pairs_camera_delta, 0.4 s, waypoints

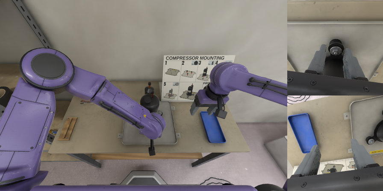R 252 70 522, 0 61 79, -100 1 -1, 66. L 32 193 622, 0 40 91, -98 -17 7, 38. Base. Head 0 52. Camera 666, 0 -62 -79

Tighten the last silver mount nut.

R: position x=+0 y=+0 z=+0 | L: position x=-1 y=-3 z=+3 rotation rx=+0.0 ry=-4.4 rz=-10.0 | base forward=+0 left=+0 turn_left=+0.0 | head pan=+0.2 tilt=-0.2
